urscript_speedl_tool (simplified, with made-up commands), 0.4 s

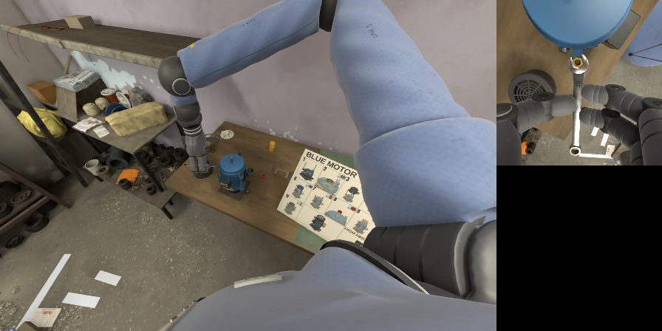R -185 534 460, -1 100 0, 1 0 -100, 4, tips 0 -15 159, 15 11 161, -15 11 160. Base. Head -20 49. Camera 710, 0 76 65, 100 0 0

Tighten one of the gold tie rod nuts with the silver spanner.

speedl(in_tool([-0.001, -0.019, 0.002, -0.01, 0.00, 0.37]), a=5)
rq_move(255)
set_thumb([0.000, 0.000, 0.000])
set_index([0.000, 0.000, 0.000])
set_middle([0.000, 0.000, 0.000])
set_base([0.000, 0.000, 0.000])
set_head([0.00, 0.00])
